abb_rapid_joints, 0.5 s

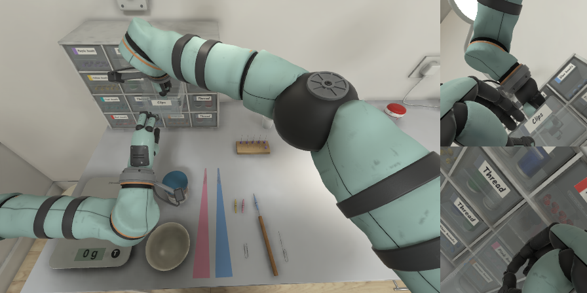R joints 119 9 -81 43 -134 81 -142, 678 131 174, 3 0 -100, 100 7 3, 0, tips 14 31 90, 16 44 91, 5 37 59. L joints 68 58 -76 133 -13 -114 133, 551 134 189, 96 0 -27, -27 1 -96, 19, tips 13 -24 104, 18 -55 105, 3 -55 105. Torso joints 124. Camera 236 -1 482, 64 -3 -76, -3 -100 1
T_ROB_R: MoveAbsJ [119.1,9.1,-81.1,43.5,-134.4,81.2,-141.7], vmax, fine, tool0;
T_ROB_R: g_MoveTo 0.0;
T_ROB_R: Set_thumb [14.2,30.8,90.4];
T_ROB_R: Set_index [15.9,43.9,91.4];
T_ROB_R: Set_middle [5.4,36.6,59.2];
T_ROB_L: MoveAbsJ [68.5,57.9,-76.0,132.8,-12.7,-113.8,133.1], vmax, fine, tool0;
T_ROB_L: g_MoveTo 18.8;
T_ROB_L: Set_thumb [12.8,-23.6,104.0];
T_ROB_L: Set_index [17.6,-55.2,105.0];
T_ROB_L: Set_middle [3.1,-55.0,105.3];
Set_torso [124.5];

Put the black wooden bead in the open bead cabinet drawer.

T_ROB_R: MoveAbsJ [117.3,8.1,-81.6,42.2,-134.9,79.1,-140.8], vmax, fine, tool0;
T_ROB_R: Set_thumb [14.3,32.0,89.9];
T_ROB_R: Set_index [15.8,42.3,90.5];
T_ROB_R: Set_middle [5.3,36.6,59.1];
T_ROB_L: g_MoveTo 18.4;
T_ROB_L: Set_thumb [12.9,-23.6,104.0];
T_ROB_L: Set_index [17.5,-55.8,105.1];
T_ROB_L: Set_middle [3.1,-54.9,105.3];
